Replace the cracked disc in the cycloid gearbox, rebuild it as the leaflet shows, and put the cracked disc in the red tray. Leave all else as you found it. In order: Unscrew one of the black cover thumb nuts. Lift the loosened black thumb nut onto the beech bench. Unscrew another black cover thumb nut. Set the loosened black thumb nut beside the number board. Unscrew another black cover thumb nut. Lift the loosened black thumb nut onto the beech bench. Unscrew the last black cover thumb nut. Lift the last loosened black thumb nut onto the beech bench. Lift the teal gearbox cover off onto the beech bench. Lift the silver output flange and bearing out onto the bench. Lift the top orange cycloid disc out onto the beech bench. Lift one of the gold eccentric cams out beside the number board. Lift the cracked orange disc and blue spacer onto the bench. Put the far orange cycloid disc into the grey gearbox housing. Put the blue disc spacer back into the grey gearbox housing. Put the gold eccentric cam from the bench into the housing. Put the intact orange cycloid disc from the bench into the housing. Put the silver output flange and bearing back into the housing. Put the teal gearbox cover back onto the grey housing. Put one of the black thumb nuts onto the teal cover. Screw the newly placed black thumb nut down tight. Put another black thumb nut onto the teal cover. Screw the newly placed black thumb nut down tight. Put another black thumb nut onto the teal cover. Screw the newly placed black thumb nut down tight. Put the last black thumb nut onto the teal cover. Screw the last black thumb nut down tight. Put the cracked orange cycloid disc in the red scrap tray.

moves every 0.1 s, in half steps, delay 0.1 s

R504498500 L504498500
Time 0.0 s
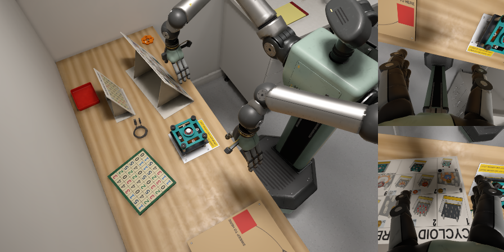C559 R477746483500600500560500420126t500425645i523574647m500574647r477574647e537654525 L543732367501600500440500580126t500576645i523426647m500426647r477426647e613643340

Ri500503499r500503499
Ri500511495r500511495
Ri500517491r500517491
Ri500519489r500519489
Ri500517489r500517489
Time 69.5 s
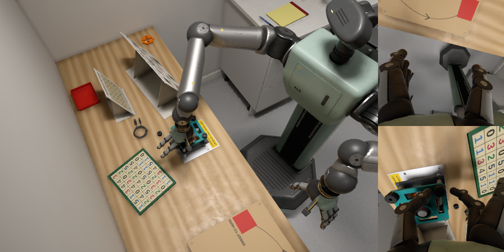C559 R485771395495600499408495461036t500473645i523603628m500526647r477603628e507679465 L595732317500600500440500580126t500576645i523426647m500426647r477426647e669650313

R502498502500500500500t500505500m500497500
Rt500506500m500487500
hold
hold
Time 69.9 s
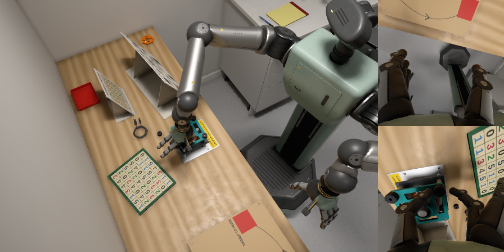C559 R485771395495600499408495461030t500475645i523603628m500523647r477603628e507679465 L595732317500600500440500580126t500576645i523426647m500426647r477426647e669650313

Rt500504499
Rt500505499m500494499
Rt500507498m500491498
Rt500508498m500489497
Rt500509497m500487495
Rt500509496m500485494
Rt500510496m500484493
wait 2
R502498500500452500500
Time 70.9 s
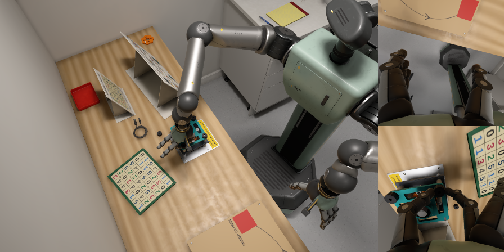C559 R485771395495600499408495461019t500478645i523603628m500514647r477603628e507679465 L595732317500600500440500580126t500576645i523426647m500426647r477426647e669650313

R504498500500404500500e504484500
R504498500498384500500
R504498500498384500500e506480497
R504498500500384500500
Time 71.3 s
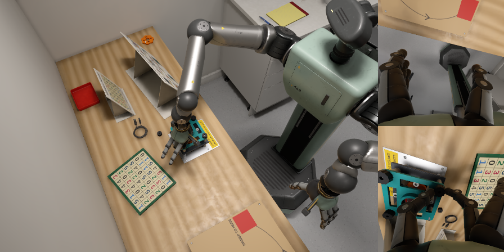C559 R485771395497600496443495418019t500478645i523603628m500515647r477603628e508676466 L595732317500600500440500580126t500576645i523426647m500426647r477426647e669649313

R506498503500382500500
R506498503500382500500e511478485
R506498503500382500500
R506498503500384500500
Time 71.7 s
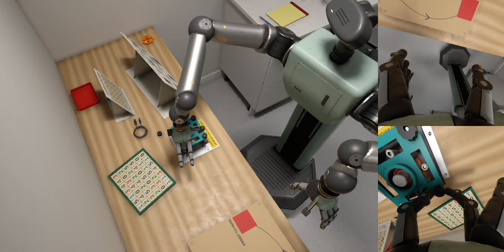C559 R486771395501600495526495403019t500478645i523603628m500515647r477603628e510672464 L595732317500600500440500580126t500576645i523426647m500426647r477426647e669650313

R504498504498388500500
R504498504498390500500e501500484
R504498504500388500500e498512484
R504498504500390502500e496518484
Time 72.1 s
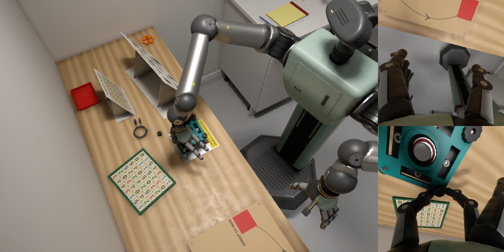C559 R486771395505600498590495456019t500478645i523603628m500514647r477603628e512669461 L595732317500600500440500580126t500576645i523426647m500426647r477426647e669650313

R502498504500390502500e497514486
R501498506500386500500e501506484
R502498504500386500500e501506484
R502498504500384500500e501506486
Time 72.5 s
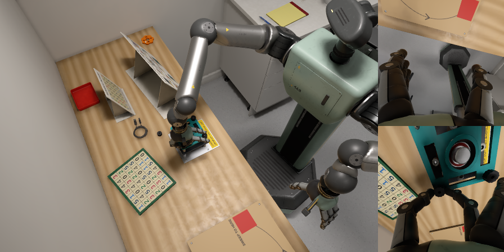C559 R486771395505600502593495537019t500478645i523603628m500514647r477603628e511671459 L595732317500600500440500580126t500576645i523426647m500426647r477426647e669649313

R500498504500386500500e503502488
R500498504498382500500e503500490
R500498504498384500500e503496492
R500498502500384502500e500500496
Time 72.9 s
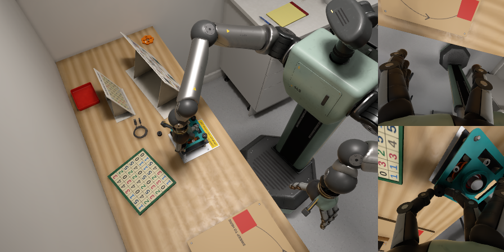C559 R486771396502600505532494595019t500478645i523603628m500514647r477603628e511671457 L595732317500600500440500580126t500576645i523426647m500426647r477426647e669650313

R500498502500382502500
R500498502498382500500e498504504
R500498500498382500500e495508508
R500498500498382500500e497504508
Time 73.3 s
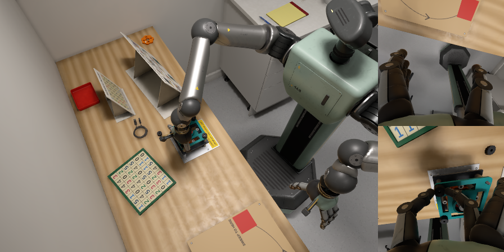C559 R486771396497600505449494586019t500478645i523603628m500514647r477603628e512670458 L595732317500600500440500580126t500576645i523426647m500426647r477426647e669650313

R502498500500384500500
R502498500500418500500
R502498500500462500500
hold
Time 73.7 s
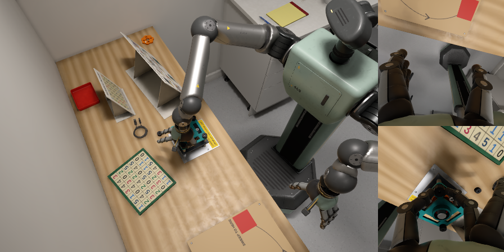C559 R485771396495600502403494525019t500478645i523603628m500515647r477603628e512669459 L595732317500600500440500580126t500576645i523426647m500426647r477426647e669650313

hold
Rt500501500m500498499
R502498502500510500500m500499500
R502496502500550500500t500500499m500499500
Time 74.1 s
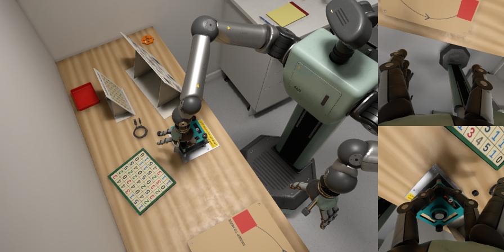C559 R485771395495600502402495521020t500478645i523603628m500515647r477603628e512668459 L595732317500600500440500580126t500576645i523426647m500426647r477426647e669650313

R502494504500592500500t500500499m500499500
R502494504500614500500t500499500m500500499
R504494504500616500500t500499500m500500499
R502494502500618500500t500498500m500501499
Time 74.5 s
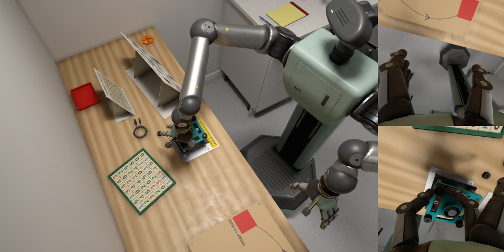C559 R485770396496600504429495570023t500476645i523603628m500517648r477603628e511672459 L595732317500600500440500580126t500576645i523426647m500426647r477426647e669650313

R502498502502616500500t500494500m500506500e497514488
R504500502502616500500t500492500m500510500e501504488
R504498500500616500500t500495500e503496492
R504498502500616500500t500498500m500505500
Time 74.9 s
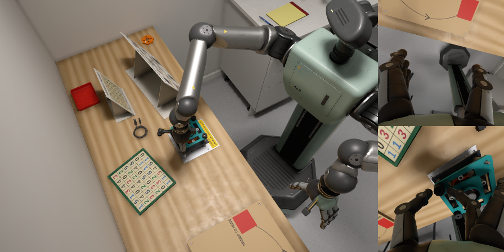C559 R486770396500600506509494599031t500472645i523603628m500521647r477603628e510675458 L595732317500600500440500580126t500576645i523426647m500426647r477426647e669650313

R502498502500618500500t500501500e498504500
R502500502500614500500t500502500
R502496498500614500500e498506504
R502498500500616498500t500502500e497506506
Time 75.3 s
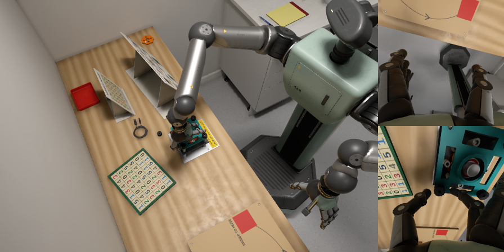C559 R486769396504600503582495557038t500470645i523603628m500526647r477603628e509676460 L595732317500600500440500580126t500576645i523426647m500426647r477426647e669650313

R502498500500616500500
R502498500500618500500e493516513
R502500502500618500500e495508510
R500498500500616500500
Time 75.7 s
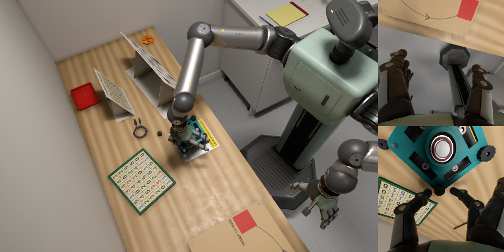C559 R487770395505600499596495474036t500472645i523603628m500526647r477603628e508678463 L595732317500600500440500580126t500576645i523426647m500426647r477426647e669650313

R500498500500614498500e495514508
R500498502500614498500e500500504
R500498502500614500500
R500498500500614500500e500500500
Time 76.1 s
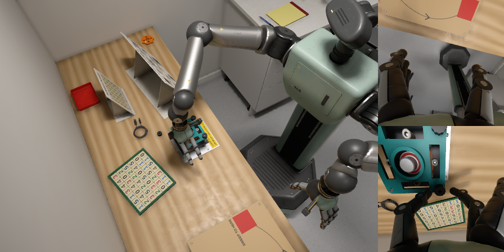C559 R486770395502600496543495410036t500472645i523603628m500526647r477603628e507679466 L595732317500600500440500580126t500576645i523426647m500426647r477426647e669650313

R500500502500614500500
R500500502500616500500e503494492
R500502502500618500500
R502502502500616500500e503494486
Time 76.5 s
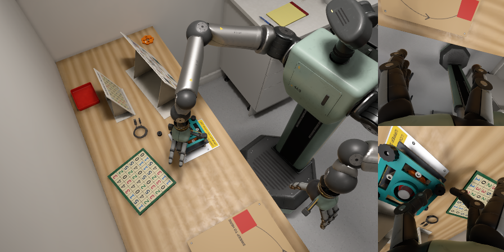C559 R486770395498600496460495409036t500472645i523603628m500526647r477603628e507679467 L595732317500600500440500580126t500576645i523426647m500426647r477426647e669650313

R502504504500612500500
R500502502500574500500e501502488
R500500502500528500500
R502498502
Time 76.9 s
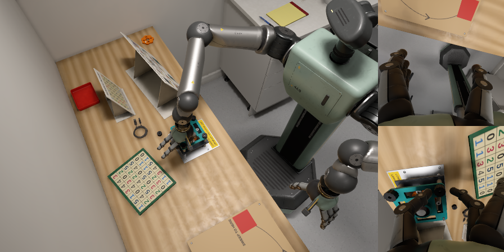C559 R485771395495600498409495460036t500472645i523603628m500526647r477603628e507679465 L595732317500600500440500580126t500576645i523426647m500426647r477426647e669650313

R502498502500500500500
Rt500507500m500494499
Rm500487499
Rm500488500
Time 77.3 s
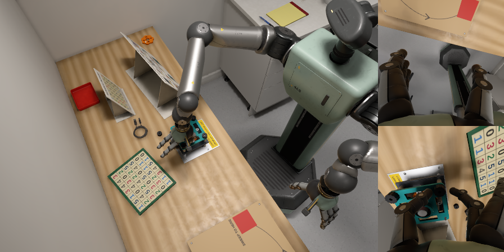C559 R485771395495600499408495462031t500475645i523603628m500524647r477603628e507679465 L595732317500600500440500580126t500576645i523426647m500426647r477426647e669650313

hold
Rt500505500m500495500
Rt500506500m500492499
Rt500508499m500489497
Rt500509498m500487496
Rt500510496m500485494
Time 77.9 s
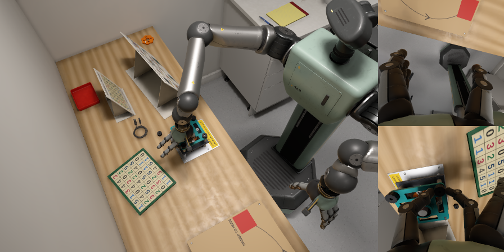C559 R485771395495600499408495462020t500478646i523603628m500515648r477603628e507679465 L595732317500600500440500580126t500576645i523426647m500426647r477426647e669650313

Rm500483492
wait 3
R504498500498452500500
R504498500498404500500e504486502
R504498500500382500500t500501500m500498500
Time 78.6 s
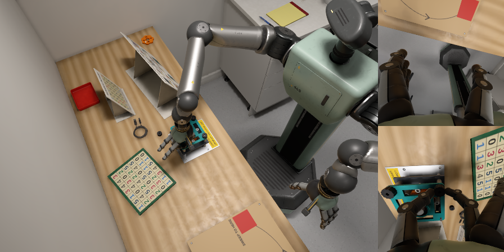C559 R485771395496600497419495441020t500478645i523603628m500515647r477603628e507678465 L595732317500600500440500580126t500576645i523426647m500426647r477426647e669650313

R506498501500382500500t500502499m500496499
R506498501498384500500t500503499m500493498e507480493
R504500502498382500500t500505499m500490497
R504498502500380502500t500505498m500487495
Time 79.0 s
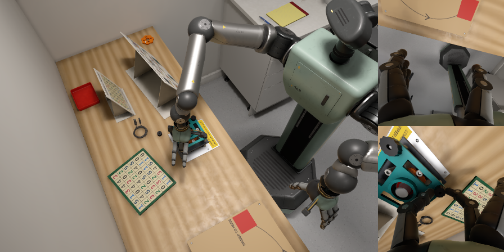C559 R486771395500600495493495400021t500478645i523603628m500516648r477603628e509674465 L595732317500600500440500580126t500576645i523426647m500426647r477426647e669650313

R504498502500384502500t500506498m500485494e512478479
R504498502500386500500
R504498504500390500500e508490479
R502498504498390500500e504498480
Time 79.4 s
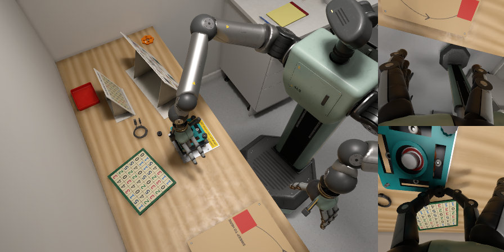C559 R486771395503600497572495430019t500477645i523603628m500514647r477603628e511669462 L595732317500600500440500580126t500576645i523426647m500426647r477426647e669650313

R502498504498388500500e500508482
R502498504500388500500e498514484
R502498504500390500500e498514484
R502498502500386500500t500502500m500499500e500510484
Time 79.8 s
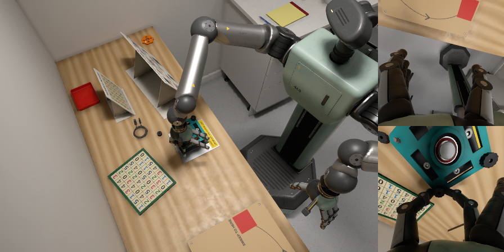C559 R487771395505600501600495505019t500477645i523603628m500514647r477603628e511670460 L595732317500600500440500580126t500576645i523426647m500426647r477426647e669650313

R502498502498384502500t500504499m500498499e500508484
R502498502498382500500t500506499m500497499e503500484
R502498504500382500500t500509499m500495498e501504486
R502498502500382500500t500510498m500493497
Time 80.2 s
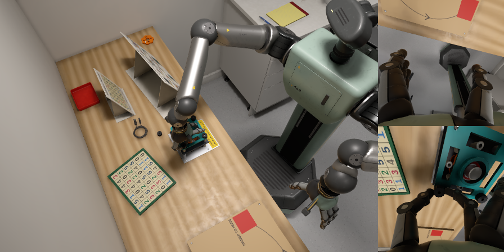C559 R486770396503600504561494579021t500477645i523603628m500515647r477603628e511670458 L595732317500600500440500580126t500576645i523426647m500426647r477426647e669649313

R502500502500382500500t500512497m500491496e503500492
R502498504498382502500e498504500
R502498504498382500500
R502498504500384500500e500502502
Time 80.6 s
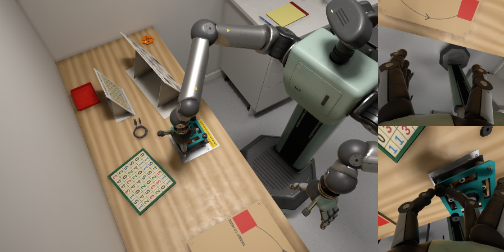C559 R486770396499600505479495598019t500479646i523603628m500516647r477603628e512670457 L595732317500600500440500580126t500576645i523426647m500426647r477426647e669650313

R502498504500382500500e497506506
R502498504500384500500t500499499m500496499e495506510
R500498504500386502500m500493499
R500500504498416500500t500498498m500489497
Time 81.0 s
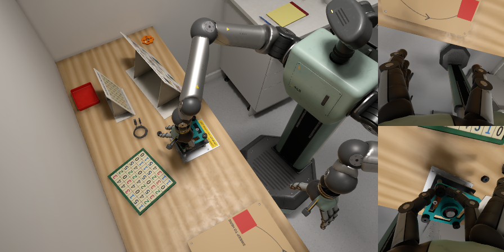C559 R485770395495600503412494547021t500478645i523603628m500517647r477603628e511670459 L595732317500600500440500580126t500576645i523426647m500426647r477426647e669650313

R502498502498462500500t500500498m500487497
Rt500503498m500485495
Rt500505498m500484494
Rt500507499m500486494
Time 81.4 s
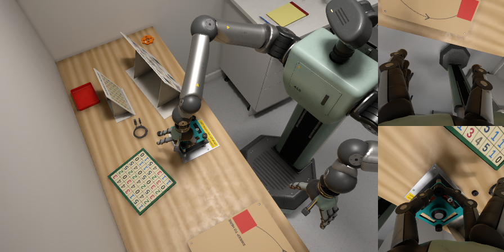C559 R485770396495600501402494521020t500476644i523603628m500514648r477603628e512669460 L595732317500600500440500580126t500576645i523426647m500426647r477426647e669650313

Rt500503500m500494498
R504498500500502500500t500499500m500501500
R504496500500534500500
R504496502500580500500t500498500m500501500
R502496502500606500500t500498500
R504494504500612498500t500497500m500501499
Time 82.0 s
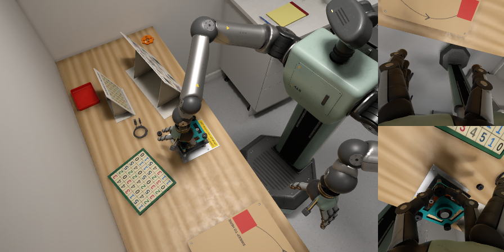C559 R485770396495600503412494548024t500475644i523603628m500517648r477603628e511670460 L595732317500600500440500580126t500576645i523426647m500426647r477426647e669649313

R504494502500614498500t500494500m500505499
R504498502502612500500t500493500m500511498e497516488
R502498502502612500500t500495500m500510499e501504486
R504498502500612500500m500506500e503498490
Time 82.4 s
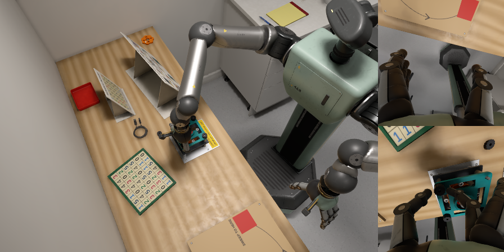C559 R486770396499600505477494597032t500471645i523603628m500521647r477603628e510675459 L595732317500600500440500580126t500576645i523426647m500426647r477426647e669649313

R502498502500612500500t500500501e500502496
R502498502500614500500t500502500
R502498500500614500500t500503500e496510500
R502500500502612500500t500503500m500499500e500502500
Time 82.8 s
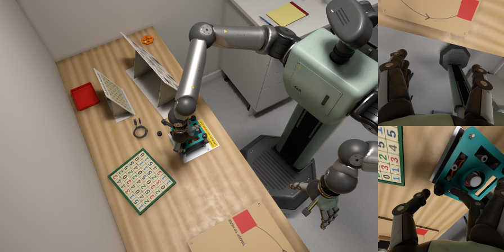C559 R486769396503600504557495582040t500469645i523603628m500527647r477603628e509675459 L595732317500600500440500580126t500576645i523426647m500426647r477426647e669649313

R502498500502614500500t500503500e500500504
R504498500500612500500
R502498500500610500500e495510512
R500500502500612498500e497506510
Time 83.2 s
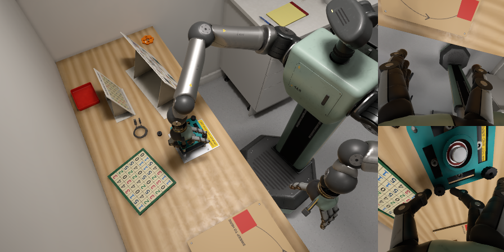C559 R487769395505600501599495511037t500472645i523603628m500526647r477603628e508676461 L595732317500600500440500580126t500576645i523426647m500426647r477426647e669649313

R500498500500612500500
R502498500500612500500e497504512
R502500502500614500500
R500498502500614500500e499500508
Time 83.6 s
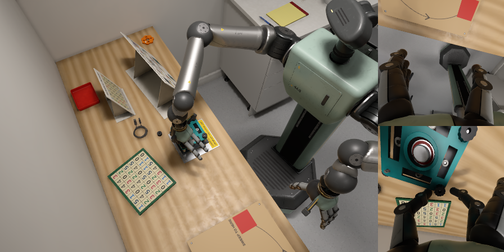C559 R486770395504600497575495434036t500472645i523603628m500526647r477603628e508678465 L595732317500600500440500580126t500576645i523426647m500426647r477426647e669650313

R500500502500614500500e500502504
R500496500500614500500e500502500
R500500502500614498500e500500496
R500502502500614500500
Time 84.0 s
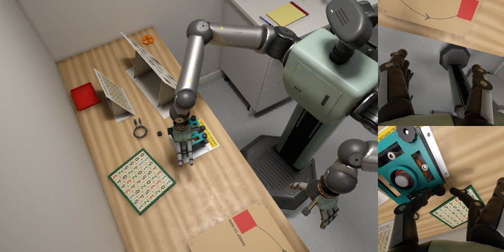C559 R486770395500600495501495400036t500472645i523603628m500526647r477603628e507678467 L595732317500600500440500580126t500576645i523426647m500426647r477426647e669650313

R502504502500614500500e501500490
R500506504500610500500
R500500502500578500500e499506488
R502500502500536500500
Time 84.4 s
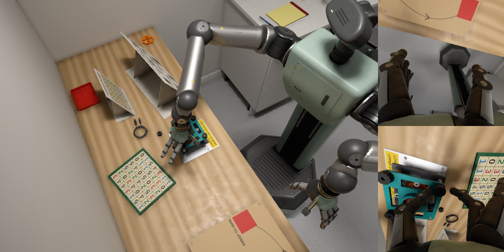C559 R485770395496600497426495433036t500472645i523603628m500526647r477603628e507678466 L595732317500600500440500580126t500576645i523426647m500426647r477426647e669650313

hold
R502500502
hold
hold
Rt500506500m500497501
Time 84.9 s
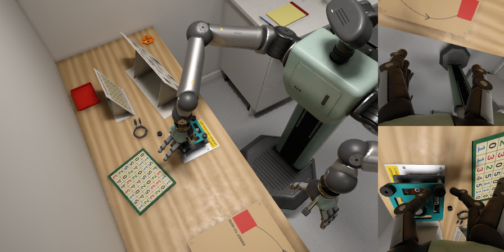C559 R485771395495600498416495445036t500472645i523603628m500526647r477603628e507679465 L595732317500600500440500580126t500576645i523426647m500426647r477426647e669649313

R502498502
Rt500506500m500496501
Rm500495500
Rm500495499
